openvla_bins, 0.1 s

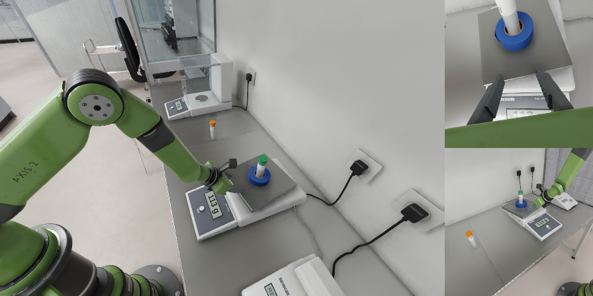R 47 131 664, 58 31 75, 50 59 -63, 60. Camera 669, 0 -73 -69

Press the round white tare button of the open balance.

112 136 125 123 122 134 49
